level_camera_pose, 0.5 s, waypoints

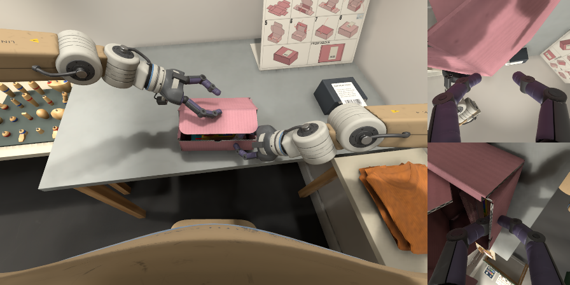R 70 504 286, -55 73 40, 9 53 -84, 0, tips 0 -10 147, 0 5 146. L 6 388 353, 85 52 8, -3 -10 99, 46, tips 0 29 146, 0 -34 147. Base. Head 0 60. Camera 565, 0 87 50, 100 0 0
R518626321445573540509553416000t500500500i500500500 L502597338585552508497490599046t500500500i500500500 B500500500 E500500

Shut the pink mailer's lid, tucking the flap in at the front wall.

R518625321445574539510553416005t500496500i500504500 L501592340584553510496488599020t500500499i500526494 E500499
